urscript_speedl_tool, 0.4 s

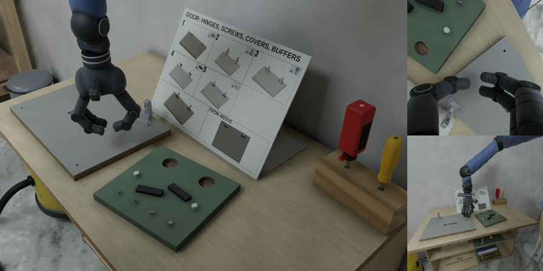R -233 585 834, 1 100 1, -100 1 2, 16, tips 0 -20 159, 15 19 160, -15 19 160. Base. Camera 662, -1 59 81, 100 1 0

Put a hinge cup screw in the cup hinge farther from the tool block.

speedl(in_tool([0.181, -0.041, 0.014, -0.01, 0.01, -0.73]), a=5)
rq_move(228)
set_thumb([0.000, 0.000, 0.000])
set_index([0.000, 0.000, 0.000])
set_middle([0.000, 0.000, 0.000])
set_base([0.000, 0.000, 0.000])
